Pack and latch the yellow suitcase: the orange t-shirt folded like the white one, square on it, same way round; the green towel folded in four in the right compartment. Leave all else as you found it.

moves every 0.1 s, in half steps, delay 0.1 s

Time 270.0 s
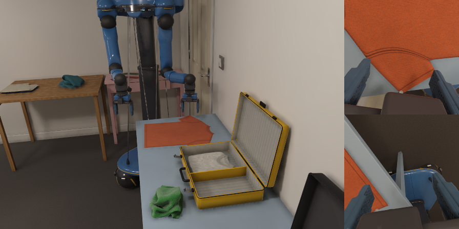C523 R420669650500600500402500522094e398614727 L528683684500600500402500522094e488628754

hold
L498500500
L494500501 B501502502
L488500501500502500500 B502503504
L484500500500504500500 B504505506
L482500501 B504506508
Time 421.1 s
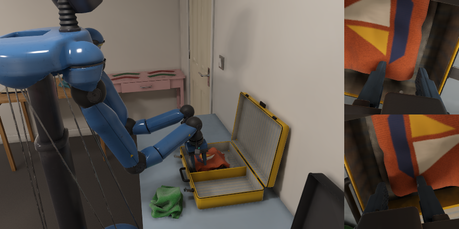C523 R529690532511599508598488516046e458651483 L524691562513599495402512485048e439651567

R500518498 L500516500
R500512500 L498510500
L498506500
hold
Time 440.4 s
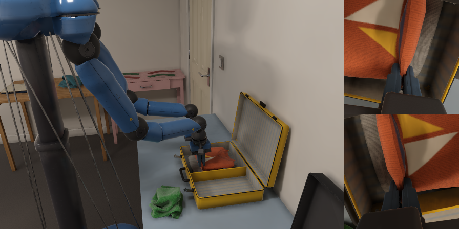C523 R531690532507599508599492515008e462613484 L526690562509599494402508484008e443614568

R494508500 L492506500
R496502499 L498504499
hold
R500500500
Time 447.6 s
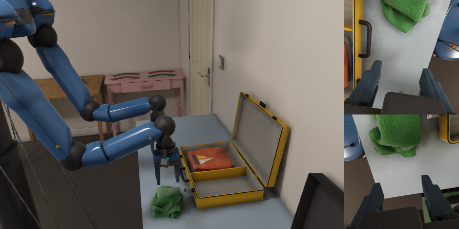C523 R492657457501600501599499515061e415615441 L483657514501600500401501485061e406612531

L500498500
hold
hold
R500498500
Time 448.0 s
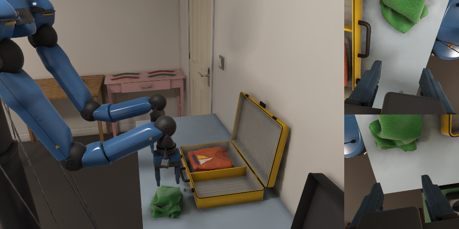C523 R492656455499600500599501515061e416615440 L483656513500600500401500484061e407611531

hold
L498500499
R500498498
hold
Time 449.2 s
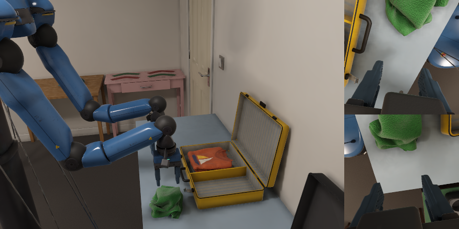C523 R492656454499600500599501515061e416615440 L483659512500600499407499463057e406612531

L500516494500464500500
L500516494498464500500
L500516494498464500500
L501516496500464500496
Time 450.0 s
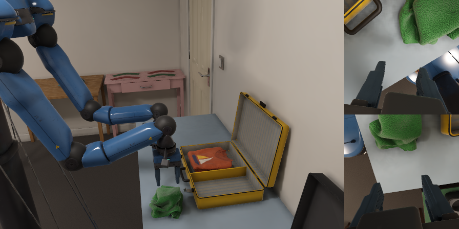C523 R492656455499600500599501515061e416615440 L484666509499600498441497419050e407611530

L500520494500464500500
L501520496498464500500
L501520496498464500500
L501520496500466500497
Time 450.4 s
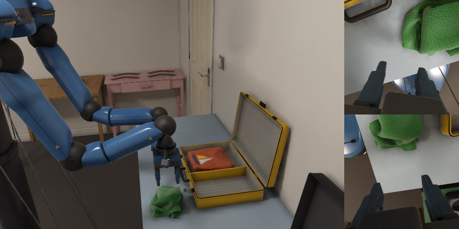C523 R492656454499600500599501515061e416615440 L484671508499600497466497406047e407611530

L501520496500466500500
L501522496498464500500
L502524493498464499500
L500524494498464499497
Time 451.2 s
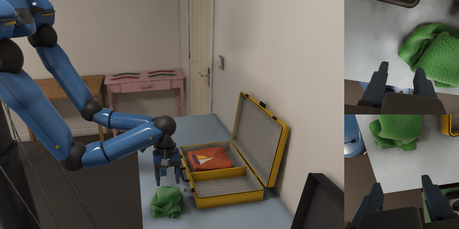C523 R492656455499600500599501515061e416615440 L485682506501600495521494402041e408611529

L501528496498464500500
L503528495500466500497
L503522497500474498500
L501514498498482499500
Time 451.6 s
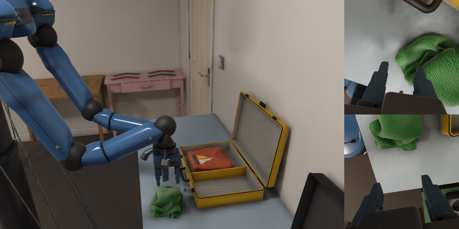C523 R492656455499600500599501515061e416615440 L485688505503600494545494411041e409610529

L500508500498490500500
hold
L500498500
hold
hold
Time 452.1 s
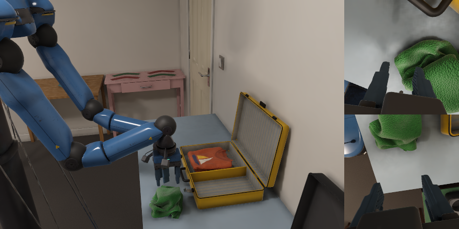C523 R492656455499600500599501515061e416615440 L486690505504600493551493414038e409610529

hold
L500506500
L498512500
L498518500
L500524500502500500500
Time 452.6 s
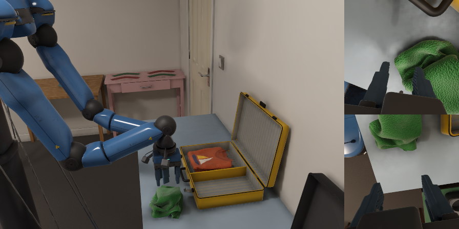C523 R492656455499600500599501515061e416615440 L485691505503600494551493414038e409610529

L500524500
L500524498
L500524498
L500524500
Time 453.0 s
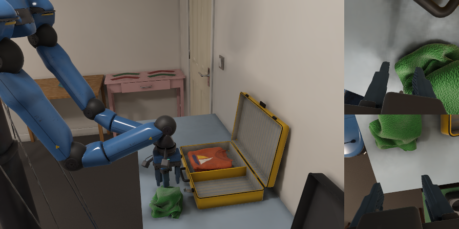C523 R492656455499600500599501515061e416615440 L485697505504600494551493414038e412608528

L498518500
L500510500
L500506500
hold
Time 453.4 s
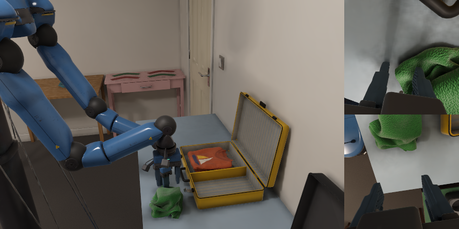C523 R492656455499600500599501515061e416615440 L485701505504600494551493414038e414607527

L498500500
hold
hold
L500502500
hold
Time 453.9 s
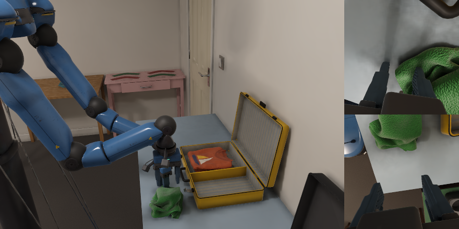C523 R492656455499600500599501515061e416615440 L485701505504600494551493414038e414607527

hold
L500502500
hold
hold
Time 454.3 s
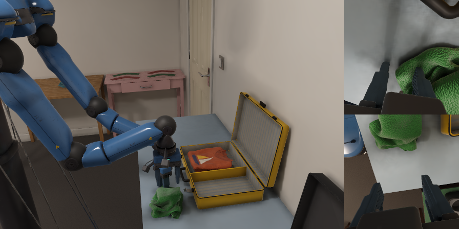C523 R492656455499600500599501515061e416615440 L485702505504600494551493414038e415606527

L500502498
L500502498500500500494
L501500498
L501500496500500500488
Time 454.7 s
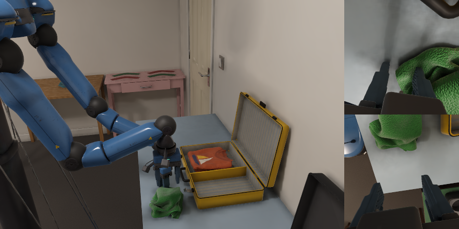C523 R492656455499600500599501515061e416615440 L485702504504600494551493414038e415606527

L502500493
L503502495500500500490
L505502495
L502502493500500500494
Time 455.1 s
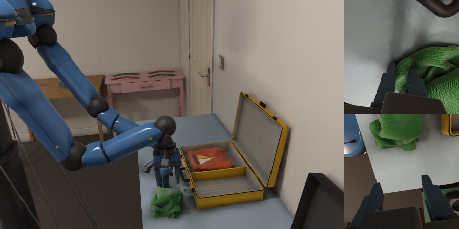C523 R492656454499600500599501515061e416615440 L486702503504600494551493414020e416605526

L502502493
L503504495500500500492
L504504493500500500493
L500504494
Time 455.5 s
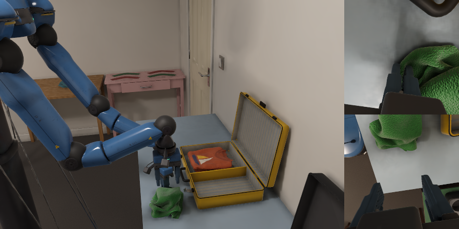C523 R492656455500600500599500515061e416615440 L487702502504600494551493414007e418604525

L499504496500500502495
hold
hold
L498504500
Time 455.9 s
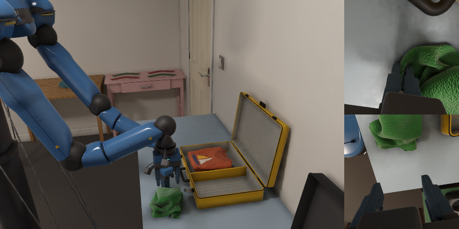C523 R492656455500600500599501515061e416615440 L488702501504600495551493414006e419603524

hold
hold
hold
L493494512
L486482524500502500500
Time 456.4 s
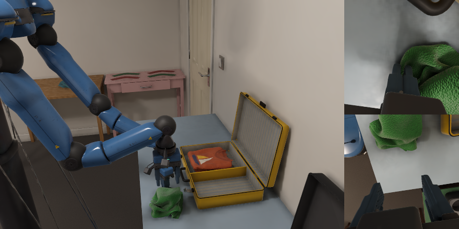C523 R492656454500600500599501515061e416615440 L488702501504600494551493414005e420602524

L482468534498504500500
L479456538498506500500
L480448536499508496500
L481444532499510494500
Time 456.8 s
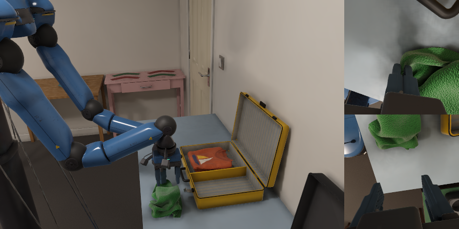C523 R492656455499600500599501515061e416615440 L484694509504600493548492413005e409610530

L483442529499512494500
L486440526496512493500
L488438519496510493500
L490436517498510492500
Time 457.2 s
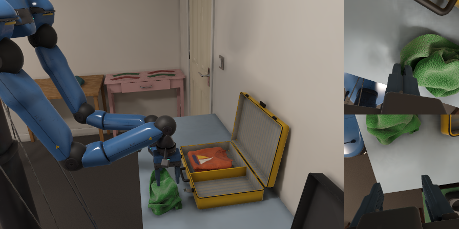C523 R492656454499600500599501515061e416615440 L480681514509599490540488409005e397616534

L493436512498510490500
L494436510496510491500
L496436507496508491500
L497436505497508488500
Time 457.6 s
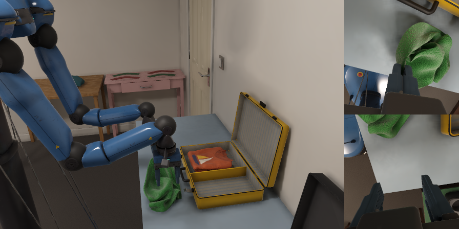C523 R492656455499600500599501515061e416615440 L479666517515598487532483407005e391618536

L499436504497508488500
L497434505495508489500
L497434505495508489500
L499434502495508489500
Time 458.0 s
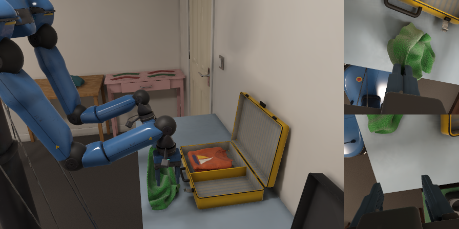C523 R492656454499600500599501515061e416615440 L478652518523596483525478406005e388619537

L500432502497508488500
L502434501498508490500
L502448500496508493500
L502464500497506495500
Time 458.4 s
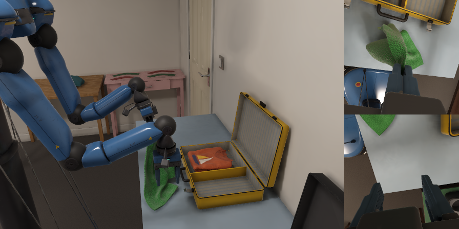C523 R492656455499600500599501515061e416615440 L478637519530593479517474405005e389619538

L500482500
hold
hold
hold
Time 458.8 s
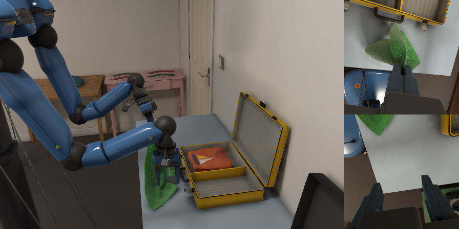C523 R492656455499600500599501515061e416615440 L478634519531593478515472405005e390618538

hold
hold
hold
hold
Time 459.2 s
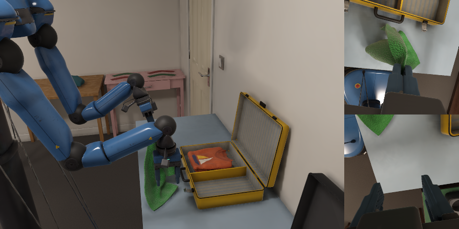C523 R492656455499600500599501515061e416615440 L478634519531593478515472405005e390618538

hold
hold
hold
hold
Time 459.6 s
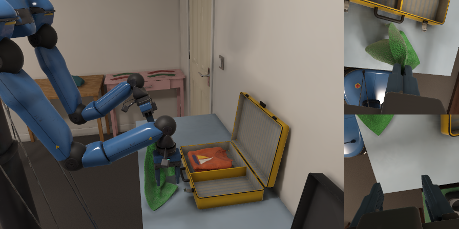C523 R492656455499600500599501515061e416615440 L478634519531593478515472405005e390618538

hold
hold
hold
hold
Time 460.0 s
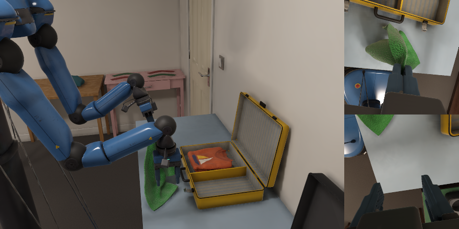C523 R492656455499600500599501515061e416615440 L478634519531593478515472405005e390618538

hold
hold
hold
hold
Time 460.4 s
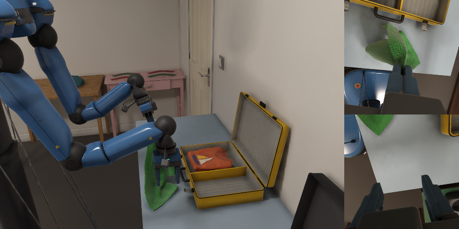C523 R492656455499600500599501515061e416615440 L478634519531593478515472405005e390618538

hold
hold
hold
hold
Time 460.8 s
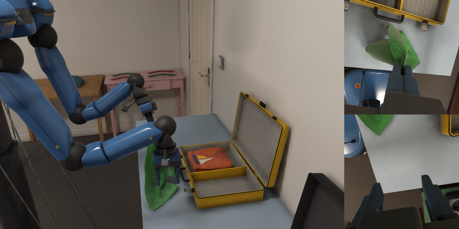C523 R492656455499600500599501515061e416615440 L478634519531593478515472405005e390618538

hold
hold
hold
hold
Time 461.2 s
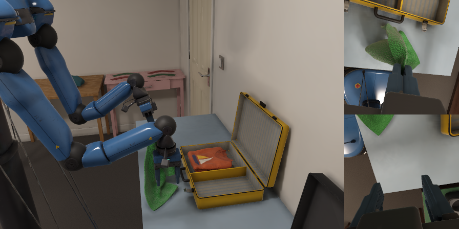C523 R492656455499600500599501515061e416615440 L478634519531593478515472405005e390618538

hold
hold
hold
hold
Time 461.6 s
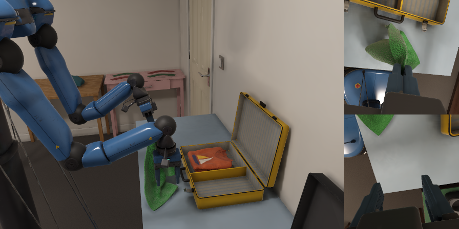C523 R492656455499600500599501515061e416615440 L478634519531593478515472405005e390618538

hold
hold
hold
hold
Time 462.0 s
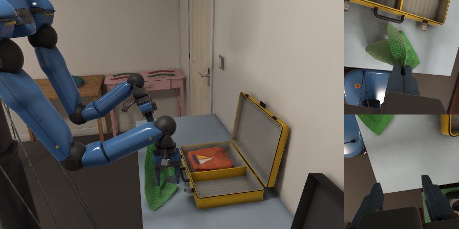C523 R492656455499600500599501515061e416615440 L478634519531593478515472405005e390618538

hold
hold
hold
hold
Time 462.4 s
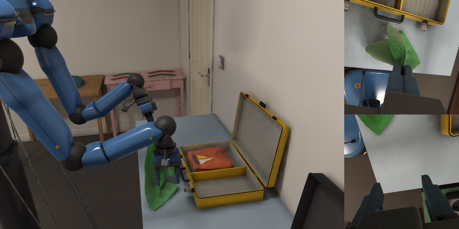C523 R492656455499600500599501515061e416615440 L478634519531593478515472405005e390618538

hold
hold
hold
hold
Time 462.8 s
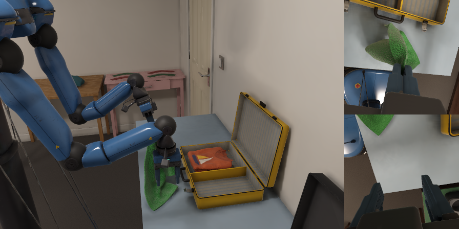C523 R492656455499600500599501515061e416615440 L478634519531593478515472405005e390618538

R495504503500492500497
R490508509500484500495
R486514512500476500500
R483518515500470500500
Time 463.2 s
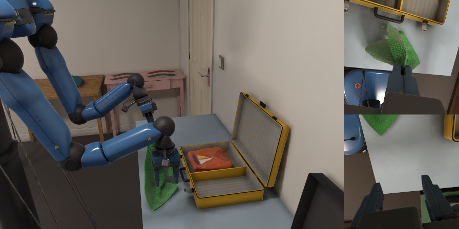C523 R491657456499600500597501524061e415615440 L478634519531593478515472405005e390618538

R481520515498468500500 L500498500500500498500
R482522517499466502495
R484524517500466502500
R484524517500468500500
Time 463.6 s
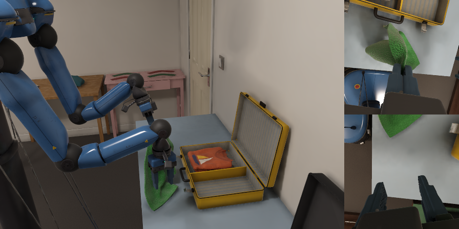C523 R487662459499600499588502548051e412617441 L478634519531592478515472405005e390618538

R484526517500468500500
R483528515500468502495
R486528516499468502500
R486530516498468500500
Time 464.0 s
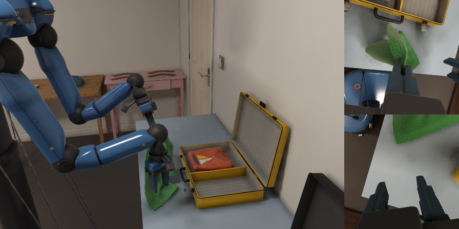C523 R484668463498600498573503568046e409617441 L478634519531592478515472405005e390618538

R486530516500468500500
R487530516500466500497
R487534516498468500500
R487536516498468500500
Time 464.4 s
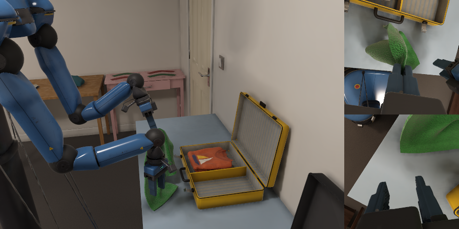C523 R481675466498600497554504584043e406618442 L478634519531592478515472405005e390618538

R488538518498468500500
R490538517498468500500
R490540517498466500500
R491540515498468500497
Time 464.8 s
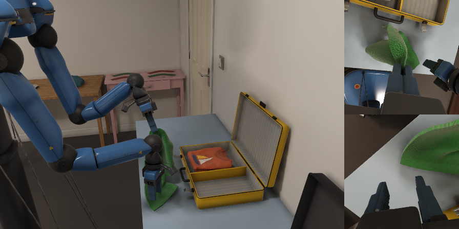C523 R478684470499600494531506595043e405618443 L478634519531592478515472405005e390618538

R493534512498476500500
R496522509500484500500
R497510505500492500500
hold
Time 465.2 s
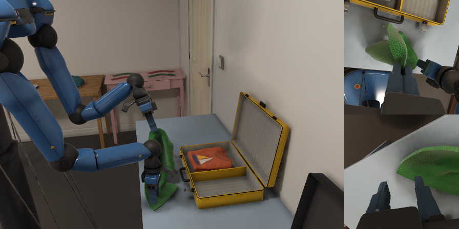C523 R477691473499600493514507599040e406618444 L478634519531592478515472405005e390618538

hold
hold
hold
R500504500504496499500
R500508500508492500500
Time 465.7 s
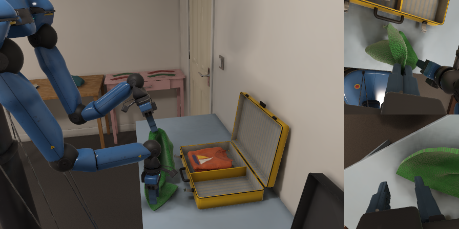C523 R477691473499600493514507599040e406618444 L478634519531592478515472405005e390618538

R500512500510490499500
R500516500510488499500
R498518500512486499500
R499520502512486499500
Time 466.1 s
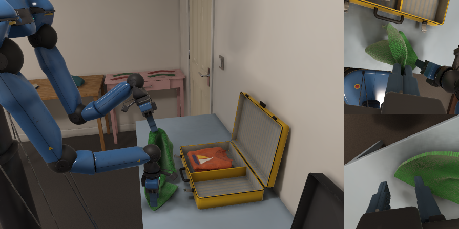C523 R477694473500600501505499600040e405618443 L478634519531592478515472405005e390618538

R498524500508490500500
R500526500506494499500
R500522500
R500516500
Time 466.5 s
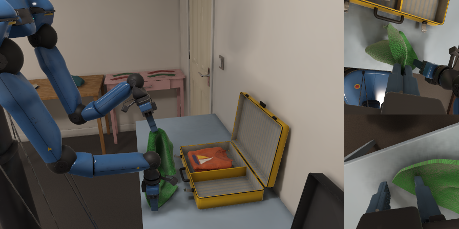C523 R477700473500600507498493600040e405619442 L478634519531592478515472405005e390618538

hold
hold
hold
hold
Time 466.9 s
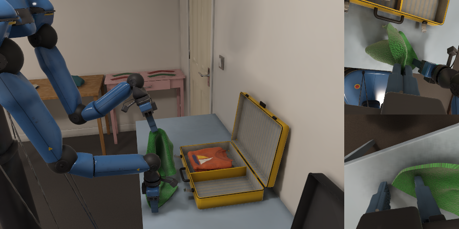C523 R477701473500600507498493600040e405618442 L478634519531592478515472405005e390618538

R500500500
R500502500
hold
R498502500
hold
R500502500
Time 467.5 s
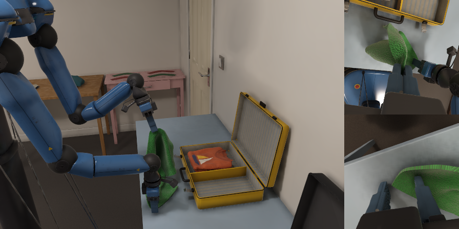C523 R477702473500600507498493600040e405618442 L478634519531592478515472405005e390618538

hold
R500500500
R500502502500500500495
R499502504
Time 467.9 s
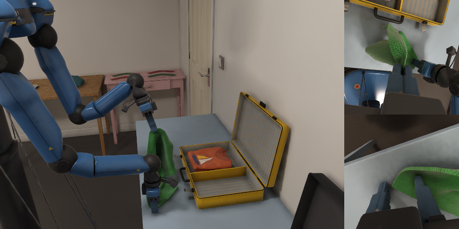C523 R477702473500600507498493600040e405618442 L478634519531592478515472405005e390618538

R500500506500500500490
R500498506
R500498506500500500494
R500500506
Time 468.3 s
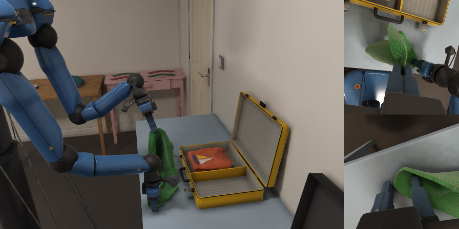C523 R477702474500600507498493600030e406618443 L478634519531592478515472405005e390618538

R500502506500500500494
R500502506
R500500506500500500495
R500502506
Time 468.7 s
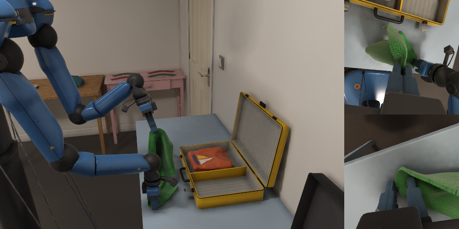C523 R477703476500600507498493600019e406618443 L478634519531592478515472405005e390618538

R500502506500500500493
R500502506500500500493
R500502506
hold
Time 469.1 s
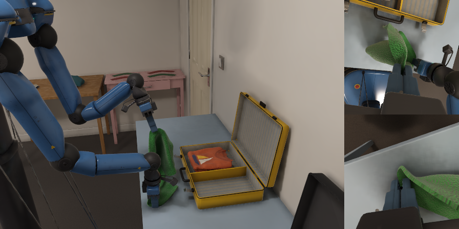C523 R477703477500600507498493600005e407618444 L478634519531592478515472405005e390618538

hold
hold
R498504500
hold
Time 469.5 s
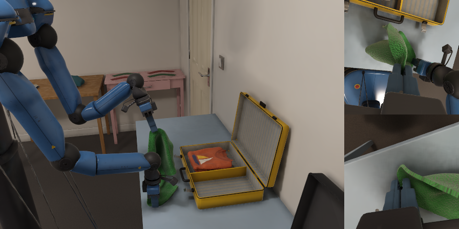C523 R477703477500600507498493600005e407618444 L478634519531592478515472405005e390618538

hold
hold
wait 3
R500498500500500500510
R500494500500500500521
